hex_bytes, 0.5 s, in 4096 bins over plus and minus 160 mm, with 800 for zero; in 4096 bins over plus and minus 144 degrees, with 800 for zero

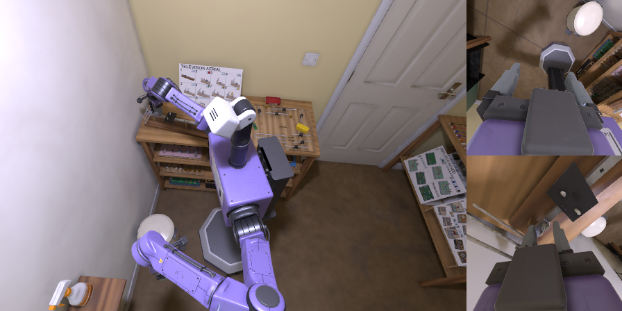R -416 1127 1074, 0 100 0, 67 0 -74, 35. L -192 911 150, 0 100 0, -26 0 96, 94. Base. Camera 1233, 5 83 55, 100 -6 0

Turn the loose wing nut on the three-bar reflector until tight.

8027FA7FD8017FE46F9FC800800800800800800000800800800
